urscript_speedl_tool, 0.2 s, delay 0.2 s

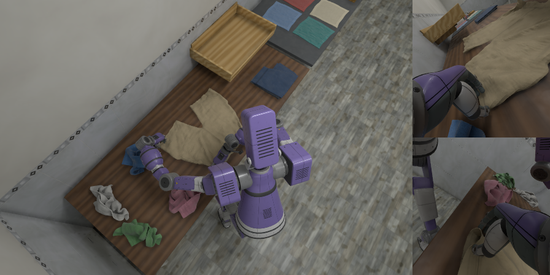R 120 1548 494, 0 100 0, -67 0 -74, 38, tips 15 20 124, 21 74 126, 4 73 125, -12 74 122. L -274 1550 641, 0 100 0, -58 0 -81, 32, tips 15 -23 124, 21 -71 125, 4 -71 125, -13 -72 122. Base. Camera 1583, 2 91 41, 100 -2 0

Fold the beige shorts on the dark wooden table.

speedl(in_tool([0.001, -0.002, 0.035, 0.00, 0.00, 0.00]), a=5) # right
rq_move(153) # right
set_thumb([0.000, 0.000, 0.000]) # right
set_index([0.000, 0.000, 0.000]) # right
set_middle([0.000, 0.000, 0.000]) # right
set_ring([0.000, 0.000, 0.000]) # right
speedl(in_tool([-0.003, -0.003, 0.031, 0.00, 0.00, 0.00]), a=5) # left
rq_move(164) # left
set_thumb([0.000, 0.000, 0.000]) # left
set_index([0.000, 0.000, 0.000]) # left
set_middle([0.000, 0.000, 0.000]) # left
set_ring([0.000, 0.000, 0.000]) # left
set_base([0.000, 0.000, 0.00])
